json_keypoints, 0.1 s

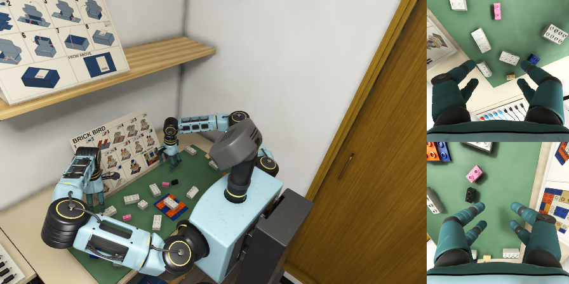R 539 -223 89, 0 0 -100, 100 -1 0, 41, tips 18 -29 131, 19 28 131, -19 28 131, -19 -29 131. L 517 185 158, -1 0 -100, -87 49 1, 72, tips 19 44 131, 19 -44 131, -19 -44 131, -19 44 132. Base. Camera -182 543 1027, 43 -68 -59, -78 -61 14
{"right": {"points": [538.7, -222.7, 208.6, 508.5, -222.3, 88.6, 569.4, -223.0, 88.7], "thumb": [18.3, -28.6, 131.3], "index": [18.6, 28.5, 130.9], "middle": [-18.6, 28.3, 131.2], "ring": [-18.6, -28.6, 131.0]}, "left": {"points": [518.3, 184.2, 277.9, 477.1, 207.2, 158.3, 557.6, 161.8, 157.5], "thumb": [18.6, 44.5, 131.1], "index": [18.6, -44.2, 130.8], "middle": [-18.6, -44.2, 130.8], "ring": [-18.6, 44.4, 131.6]}, "base": [0.0, 0.0, 0.000]}

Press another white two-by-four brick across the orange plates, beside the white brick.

{"right": {"points": [538.7, -222.7, 208.6, 508.5, -222.3, 88.6, 569.2, -222.9, 88.7], "thumb": [18.3, -28.9, 131.6], "index": [18.6, 28.2, 131.0], "middle": [-18.6, 28.7, 131.3], "ring": [-18.6, -28.2, 131.4]}, "left": {"points": [526.1, 174.4, 260.3, 490.3, 204.8, 140.4, 560.3, 143.1, 140.2], "thumb": [18.6, 44.8, 131.4], "index": [18.6, -45.0, 131.6], "middle": [-18.6, -45.0, 131.6], "ring": [-18.6, 44.8, 131.6]}}
